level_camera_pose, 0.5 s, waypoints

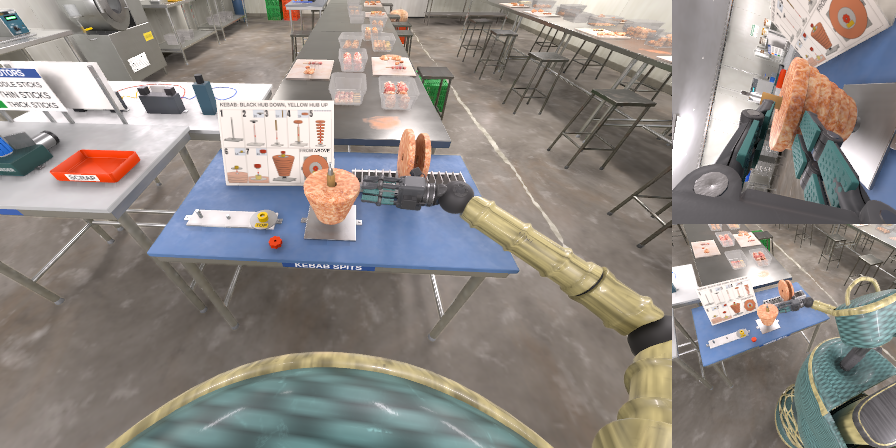R 93 454 561, -97 6 22, 6 100 -1, 33. Base. Head 6 47. Camera 1315, 0 73 68, 100 0 0
R523614390403506522506600499033 B500500500 E500500

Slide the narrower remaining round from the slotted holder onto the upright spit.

R541605403422554531557582501033
